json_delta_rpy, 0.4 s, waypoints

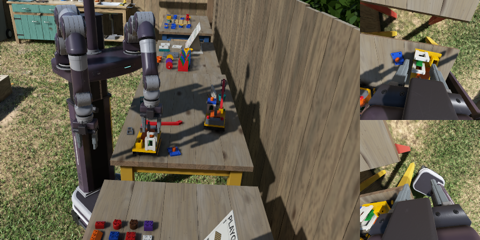R 344 -291 921, 0 0 -100, -75 -67 0, 56. L 472 -36 963, 1 -1 -100, -73 -68 0, 56. Base. Camera 1461 -848 1677, -63 63 -46, 69 72 4

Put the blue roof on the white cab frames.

{"right": {"position": {"x": -0.2, "y": 0.6, "z": 0.2}, "rotation": {"roll": 0.1, "pitch": -0.4, "yaw": -0.6}, "grip": 0.59}, "left": {"position": {"x": 18.1, "y": 70.5, "z": -0.4}, "rotation": {"roll": 0.2, "pitch": 0.1, "yaw": 9.3}, "grip": 0.81}, "base": {"forward": 0.3, "left": -0.1, "turn_left": -0.1}}
